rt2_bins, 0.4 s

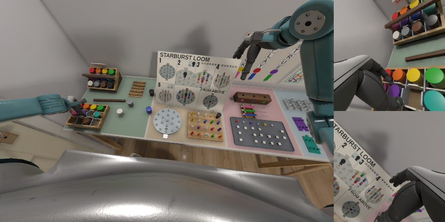R 495 -222 331, 0 0 -100, 100 0 0, 96, tips 15 -12 123, 21 106 124, 4 106 125. L 370 512 71, 0 0 -100, -71 -71 0, 27, tips 15 -18 124, 15 -75 125, 6 -44 74. Base. Camera 115 8 604, 49 6 -87, 11 -99 0

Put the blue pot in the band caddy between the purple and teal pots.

0 128 128 128 128 128 128 0 128 128 128 128 128 128 128 128 128 141 62 149 128 128 128 184 128 128 128 128 128 128 128 128 128 128 128 128
